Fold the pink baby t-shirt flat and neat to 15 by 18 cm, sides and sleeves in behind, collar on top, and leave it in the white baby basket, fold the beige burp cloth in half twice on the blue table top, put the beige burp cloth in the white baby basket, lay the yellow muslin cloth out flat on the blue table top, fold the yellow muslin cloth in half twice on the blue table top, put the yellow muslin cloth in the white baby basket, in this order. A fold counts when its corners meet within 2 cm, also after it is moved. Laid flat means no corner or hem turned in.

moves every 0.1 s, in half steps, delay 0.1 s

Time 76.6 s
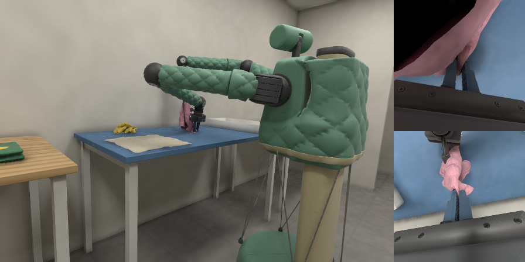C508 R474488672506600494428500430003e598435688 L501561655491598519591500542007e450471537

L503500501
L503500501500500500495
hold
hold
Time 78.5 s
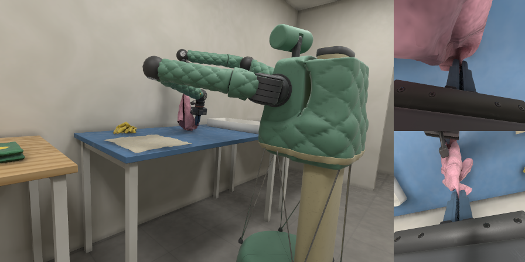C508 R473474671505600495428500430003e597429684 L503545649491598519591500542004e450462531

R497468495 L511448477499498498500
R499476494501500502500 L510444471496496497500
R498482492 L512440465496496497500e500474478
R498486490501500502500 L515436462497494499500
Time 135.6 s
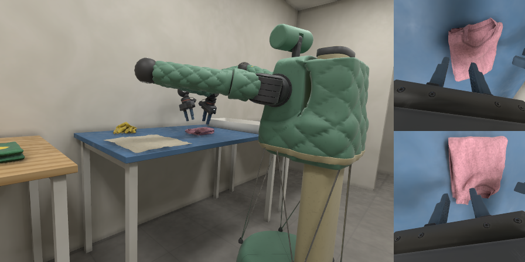C508 R492540651525595482576469442039e594440688 L518540623483595527444468576040e446468518

R511498510499522503500e509508509 L515500508499478503500
R510496506501514502500 L510498506498486501500
R505496502 L505498502
hold
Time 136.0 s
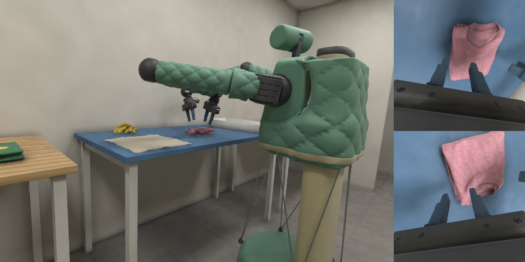C508 R494540653521595478566470432039e597439689 L521540625478595522433469568040e448468524

hold
hold
R504502498 L503502501
R505506497 L501506502
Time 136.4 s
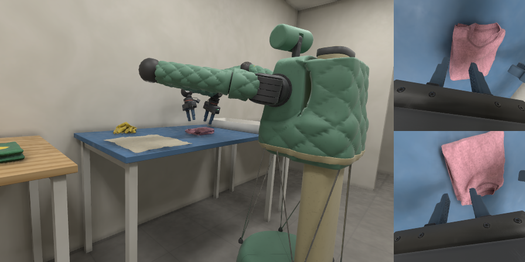C508 R493540653521595478566470432039e597439690 L521540625478595522434469568040e447468524

R507514497 L499512503
R508520494 L498520505
R508524494e485526501 L498524505
R508526494e482526500 L498526505
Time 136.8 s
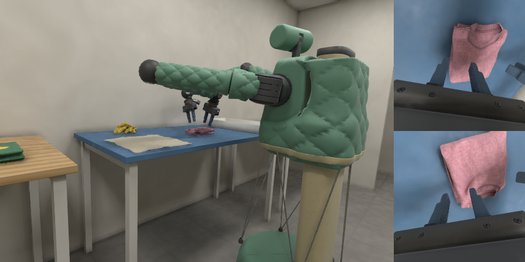C508 R494544652521595478567470432039e597441690 L520544626478595522434469568040e447471524

R509528491499498498500e482528500 L498528505
R510528493e483530501 L498528505
R506526495498500501500e486530502 L497526504
R505522496 L499522503
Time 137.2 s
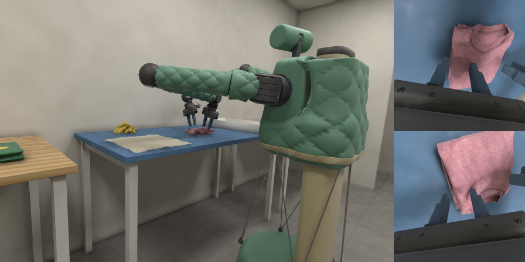C508 R496551651522595478567469433039e595444690 L519551627478595522434469568040e447475525

R505518497 L501518502
R505514497 L501514502
R504514498 L501514502
R504514498 L503514501
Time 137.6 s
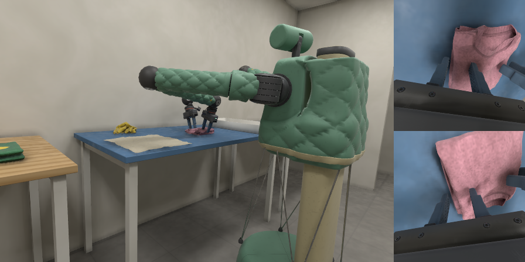C508 R496556650522595477567469433039e595447691 L518556628478595522434469568040e447477526

R504512500 L503514501
R504510500 L502510499
R502506499 L502506499
R502502499500500500493 L503502501500500500492
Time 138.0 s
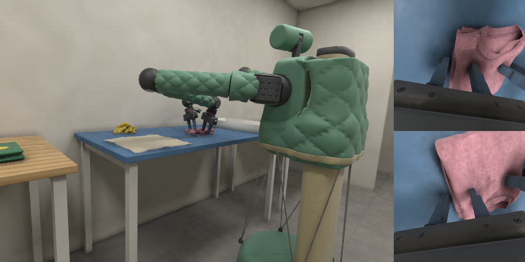C508 R496559650522595477567469433039e594449691 L518559628478595522434469568040e447479526

R505500497e487510495 L501502502
R507500497500500500487 L499500503501500502486
R506498495 L498498505
R506500495500500500494 L498500505500500500480
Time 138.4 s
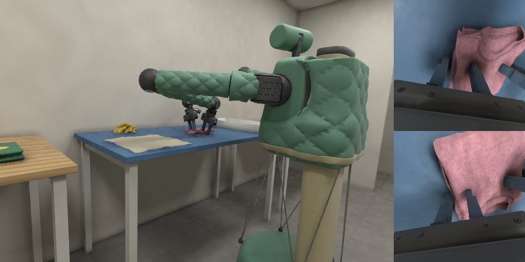C508 R497560649522595477567469433026e594448691 L517559628478595523434468568039e447480526

R507500497 L498500505
R507500497500500500494 L497500504500500500494
R506498495 L498500505
R506498495501500502493 L498502505500500500493
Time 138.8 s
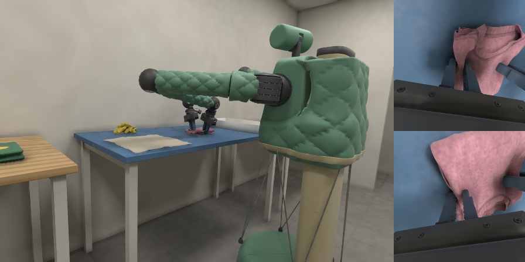C508 R498560648522595477567468433014e594448691 L516560630478595523434469568015e447480526

R507500497501500502493 L497502504500500500493
R507502497500500500500 L499502503498500501495
L499502503498500501495
hold
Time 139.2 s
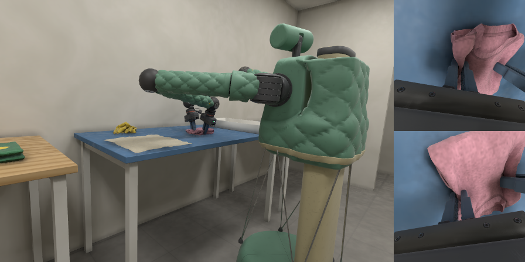C508 R499560648522595478567469432008e595448691 L516560630478595522434469568008e447480527

hold
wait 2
L502504499
Le502504504
L502502499
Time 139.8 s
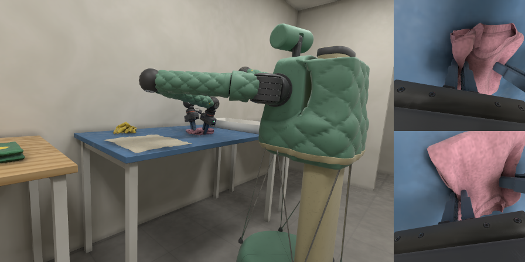C508 R499560648522595478567469432008e595448691 L516560630478595523434468568008e447479527

R504496500 L502498499
R504490500 L503492501
R504484500 L503486501
R504474500 L504476500
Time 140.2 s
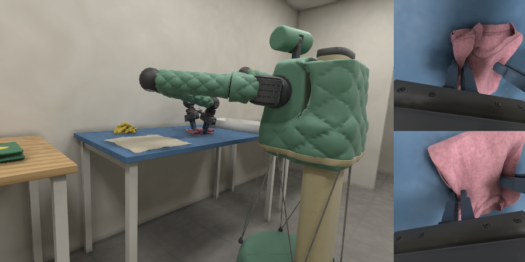C508 R499558648522595478567469432007e596448691 L516558630478595522434469568008e447478526

R505468502 L505468502
R505464502e499496498 L506464504
R506462504e498492496 L506464504
R506462504e502494499 L508464503
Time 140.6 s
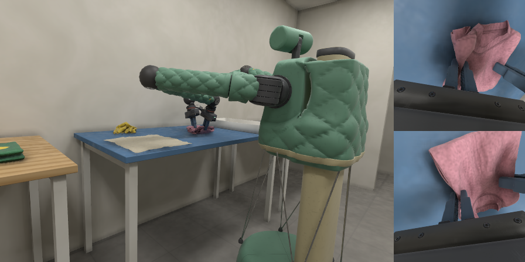C508 R500550648522595478567469432007e598444691 L517550631478595522434469568008e447475527

R511464508e508496503 L512464507
R518462516e514494507 L517460516
R525456526e525492510 L525456524
R533450531e530490512 L533452531
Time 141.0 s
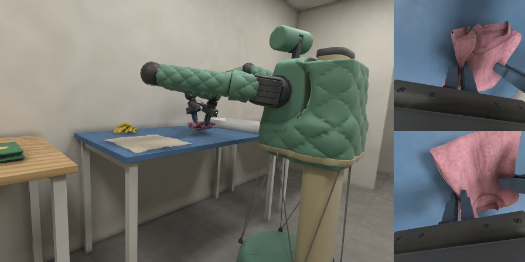C508 R503543652522595478567469433007e604439693 L519543634478595522434469568008e449470531

R537450536e536490514 L539450535
R537450536e536490514 L540450537
R535458532e531496514 L533458533
R530462530e528496511 L532462529
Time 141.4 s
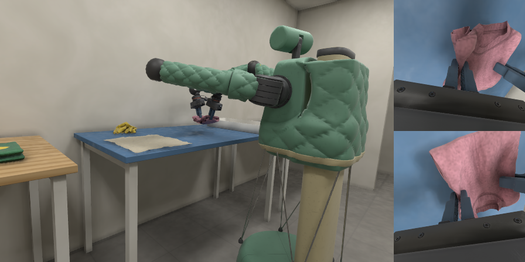C508 R510533659522595478567469433007e614434696 L527533642478595522434469568008e453464541

R523472525 L525470524
R516482515 L516482515
R508488507 L507490506
hold
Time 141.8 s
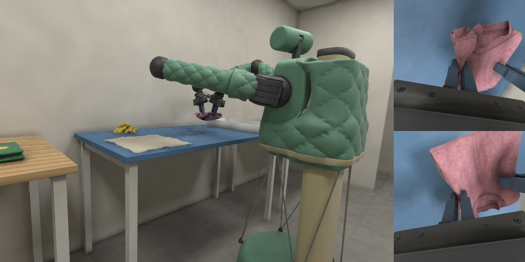C508 R514529664522595478567469433007e619432697 L531529646478595522434469568008e455461546

L501498497
hold
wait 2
L501498497
R500498496
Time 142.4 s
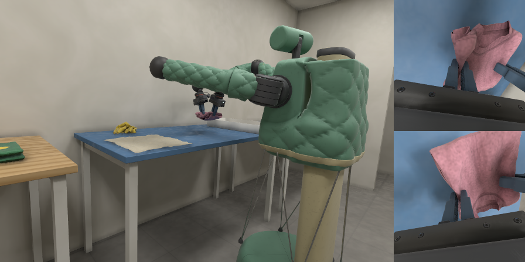C508 R514529664522595478567469433007e619432697 L531529646478595522434469568008e455461546

hold
R501496497 L501498497
R502496499
hold
L502496499
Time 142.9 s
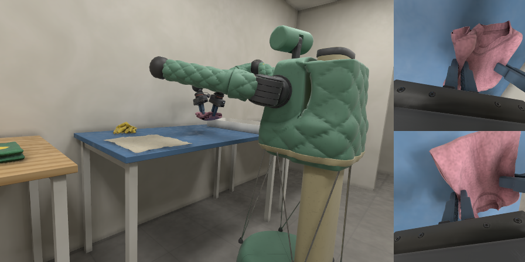C508 R513529663522595478567469433007e619432697 L531529646478595522434469568008e455461545

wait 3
R509494505 L507494506
R518490514 L516492515
R529488528e518506509 L531488527
R539486539e528504513 L540484538
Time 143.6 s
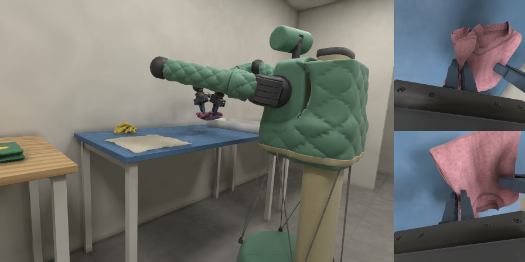C508 R517528667522595478567469433007e623432698 L534528649478595522434469568008e457461550

R549482547e539508517 L548482546
R554482552e547510520 L554482552e537494569
R555484556e550522525 L557484555e541496571
R553486555e554544534 L554486554e540500570
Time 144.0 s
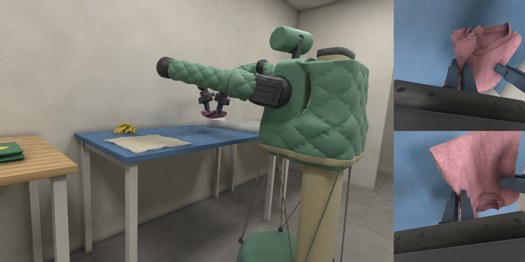C508 R526525677521595478567469433007e636432702 L543525659478595522434469568008e465458564

R554492554 L554494554e542506569
R554498554 L554496554e543508566
R555498556 L557496555e548510568
R561496562 L561496559e554512572
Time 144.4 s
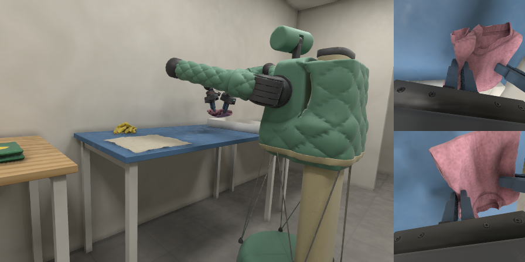C508 R538524690521595477567469433007e650437707 L555524672478595522434469568008e475457579

R565496567 L566498564e559512574
R568496567 L568498567
R567498566e558544519 L568498567
R568500567e559556521 L568498567
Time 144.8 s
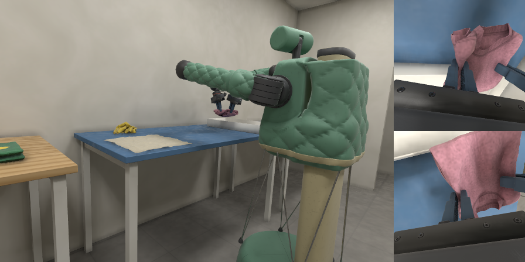C508 R553524705521595477567469433007e666442710 L570525687478595521434469568008e490458595

R565498567e551544513 L567498566
R567498566e545530507 L567498566
R563498563e544524504 L563498563
R559498558e535522503 L561498558
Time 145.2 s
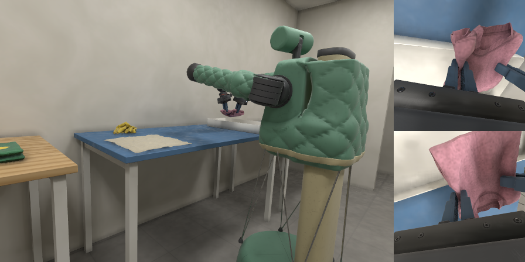C508 R567525720521595477567469433007e680448712 L585525702478595521434469568008e505459608

R554500554e529518501 L556498553
R549500547e523516502 L549500547
R538498537e514514502 L538502537
R530502530 L529502528
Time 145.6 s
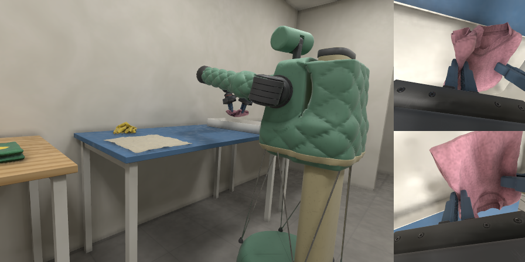C508 R579526732521595477567469433007e688450711 L597526714478595521434469568008e518461616

R525512524 L526512523
R524522522 L524522522
R523532520 L523532520
R522540518 L519538517
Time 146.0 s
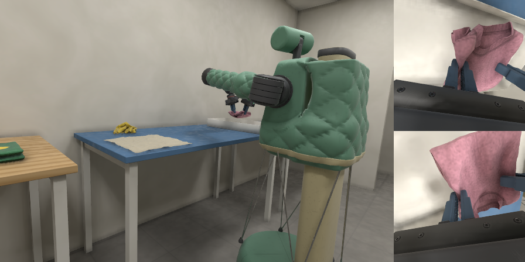C508 R585530738522595477567469433007e692454711 L602530720478595522434469568008e525465620

R518544514 L518544514
R513544509 L514544511
R510540506e492540511 L508540507
R504532503e492540511 L504534500
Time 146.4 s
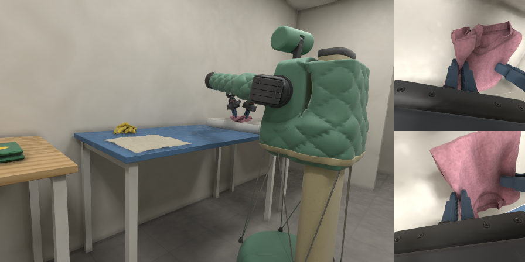C508 R588540742522595478567469433007e693460713 L606540724478595522434469568008e529470623

R502534499e485530510 L504534498
R501530497e481516507 L501530497502500499500
R500530496 L498532496
R500530496 L498532496
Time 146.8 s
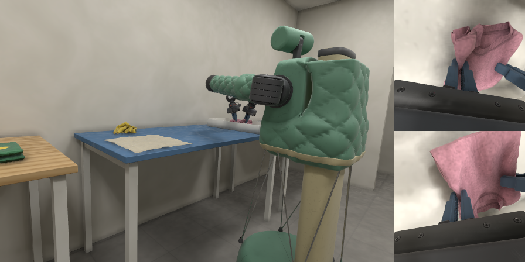C508 R589548742522595478567469433007e693464713 L606548724478595522434469568008e529475624

R498530496 L501530497
R499528498 L501526497
R501524497 L501524497
R501518497 L499520498
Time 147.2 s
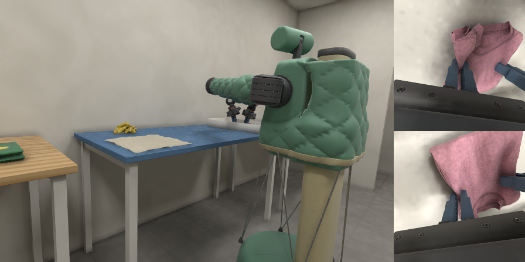C508 R589555742522595478567469433007e692467714 L606555724478595522434469568008e530478624

R501512497 L498512496
R498506496 L498506496
R498502496 L499504498
hold
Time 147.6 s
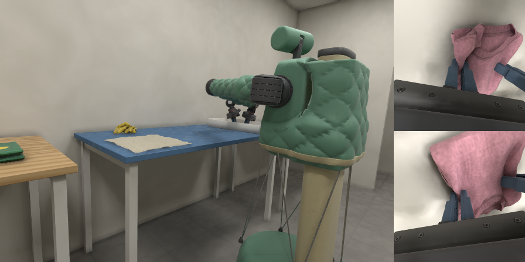C508 R588558742522595478567469432007e691468714 L606558724478595523434469568008e530480624

hold
hold
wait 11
R499498498500500500505 L500500496500500500505
R498498501500500500519 L502498495500500500519
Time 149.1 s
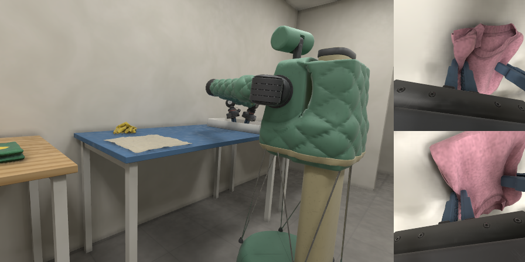C508 R588558742522595478567469433007e691468715 L606558724478595523434468568008e530480624

R496496502 L506498493
R493494503500500500529 L508496489500500500524
R492492506e478500504 L507492488
R492488506e473496504 L507488488
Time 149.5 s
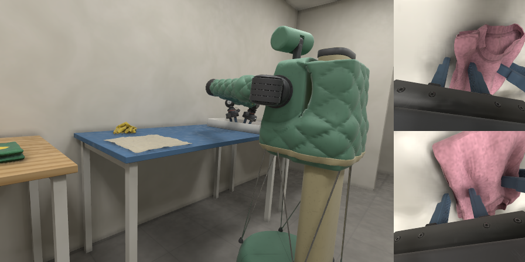C508 R587558744522595477567469433036e689467715 L608558723478595522434469568037e530479624

R492484506e478502504 L509484487
R490480507e478504504 L510482489
R490474507e478502504 L510476489
R490470507e475496503 L511470486
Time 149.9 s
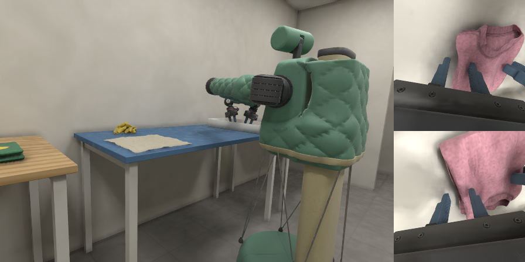C508 R585554746522595477567469433036e687466715 L610554720478595523434468568037e530477624

R490464507 L509464487
R492458506 L507460488
R493452503 L504450485
R491444500 L498444481
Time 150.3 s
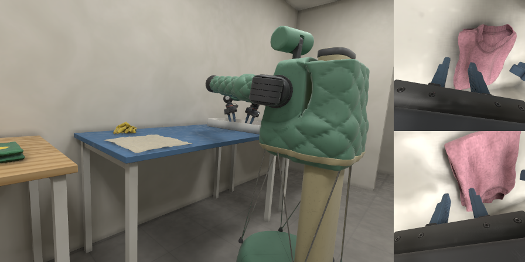C508 R583546748522595477567469433036e686463715 L611546718478595523434468568037e529472623

R489436496e482484500 L490436474
R488430494e481478498 L483430468
R487436491e479482499 L477438460
R486450489 L473450457
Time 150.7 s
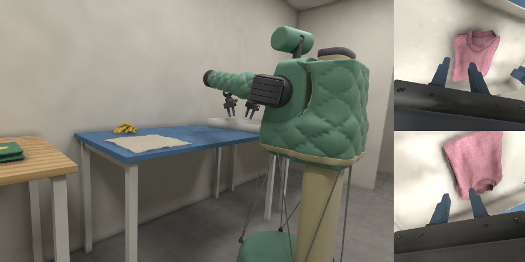C508 R580533747522595478567469433036e685458714 L608533712478595523434468568037e523464619

R486464485 L465466450497500499500
R487476482503500501497 L459478442496500497497
R487484477504500503500 L452482432496498495500
R484484472504500505500 L442484421494498496500
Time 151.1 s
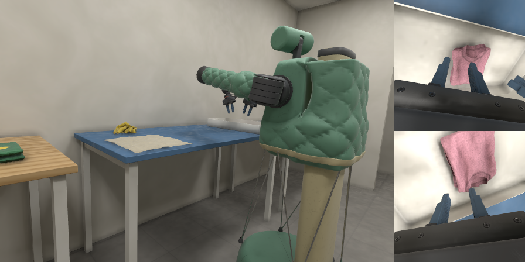C508 R577527744521596479567470432033e684456713 L599527700480596521433471569037e510460611

R485486469504500505500 L440488416493500494500
R486488471504500505500e491496500 L440490416492500493500
R486490471504500505500 L439490418492500493500
R485490469505500506497 L437492419493500494497
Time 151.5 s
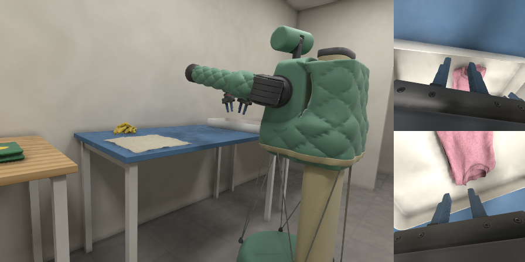C508 R574525738517597482568475431033e685454712 L585525681484597516432477570034e492460598

R486492467505500506500 L437494419493500494500
R487492464504500505500 L438494417492500493500
R484494461504500505500 L436494417493500494500
R483494459504500505500e487498502 L437496419494500496500
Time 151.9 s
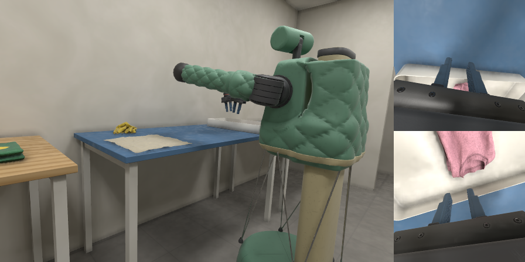C508 R571524730513598486569481430030e687453712 L572524664489599512431483571031e477462583

R484496452504500505500e487496502 L436498417494500496500
R484498443504500505500e487498502 L436498417494500496500
R485500436504500505500e487500502 L439500418494500496500
R489500430504500505500e489498501 L439502418496498495500
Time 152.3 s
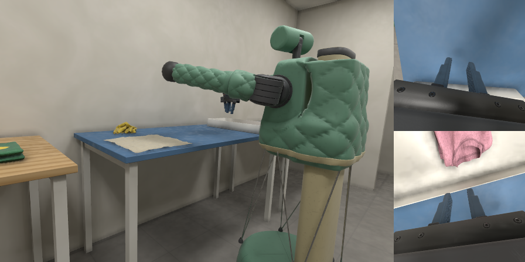C508 R567525717510599490570486430030e687452712 L556525644492599508431489571031e463464564

R490498423504500503500e487498502 L437502419496500497500
R490498418504500503500e481498502 L437500419496500497500
R490502414504500503500e481496502 L438502421496500497500
R493502410503500505500e480494501 L438502421496500497500
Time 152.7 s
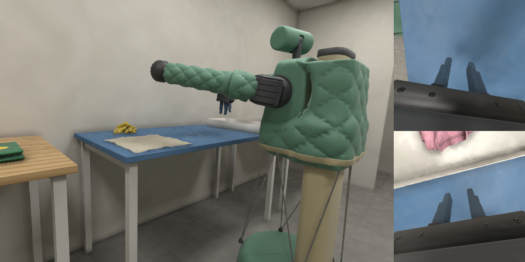C508 R565525701508599493570490429030e685450711 L544525629494600506431492572031e453467542

R495502405503500505500e479496501 L435504420495500498500
R496502402e472494502 L435502420495500498500
R496504402504500503500e465490501 L438504421496500497500
R496504398504500505500e462486500 L437504419496500497500
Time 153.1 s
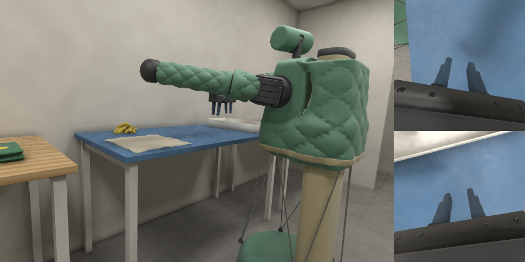C508 R564527681504600496570494429030e682447711 L530527612496600503430495572031e446470517

R496502398e458486500 L438504421496500497500
R498502399502500504500e450484497 L440504425
R497504406504500503500 L445504431497500499500
R499502414504500503500 L451504439496500497500
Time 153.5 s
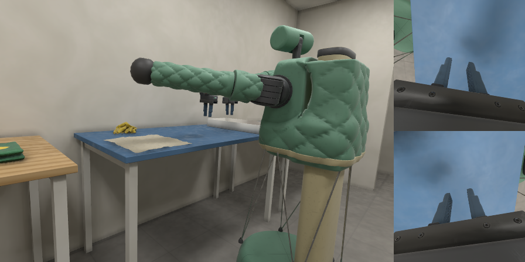C508 R563528659502600499570498429030e673442710 L516528595498600502430497572031e445474492

R499504428 L460504448
R500502440499500503500 L469502457
R503500465 L483498477
L497496495
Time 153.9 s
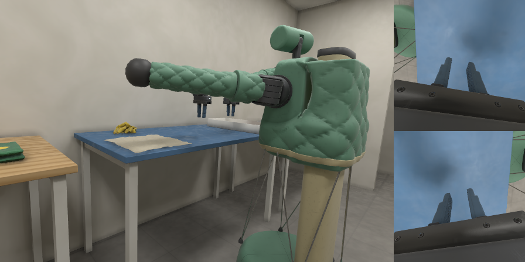C508 R562529646500600499570500429030e666440710 L509529586499600501431499572031e446477478

R503498501500500500500 Le500498509
hold
hold
R502498490 L497498493
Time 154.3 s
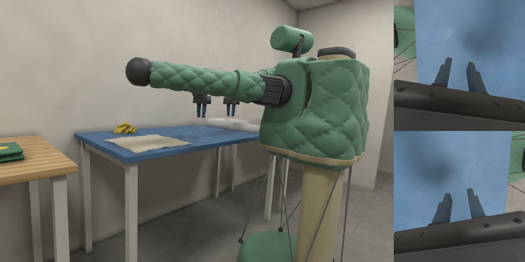C508 R562529646500600500570499429030e666440710 L509529586499600501430499572031e446476478

R502498481 L492498488499500498500
R502498486 L495498489
L500498496
hold
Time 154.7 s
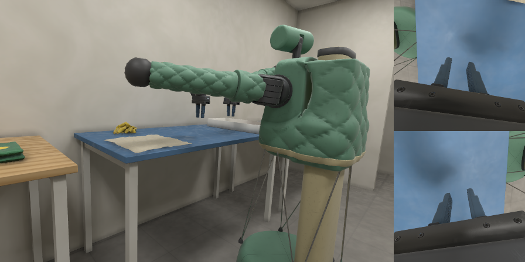C508 R562529643500600500570500429030e664440710 L508529584500600500430500572031e446477475

hold
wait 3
L503496501
hold
hold
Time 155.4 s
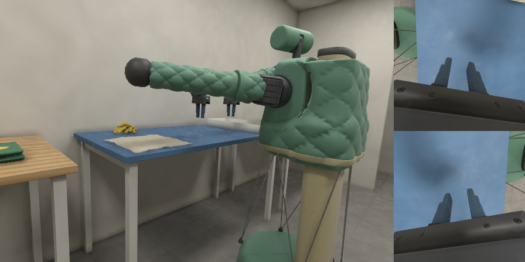C508 R562529644500600500570499429030e664440710 L508529585500600500430500572031e446476475

hold
B500502500
B499506500
B498513500
B496520500
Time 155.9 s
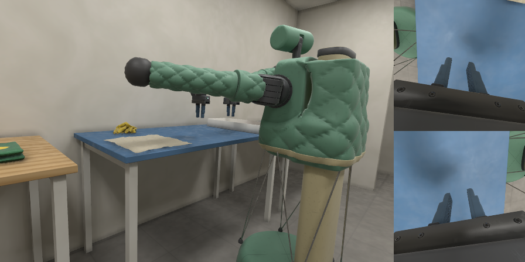C508 R561529642500600499570499429030e663440707 L506529583500600500430500572031e444476473

L499498494 B495527499
B494534500
B493539500
B492544500
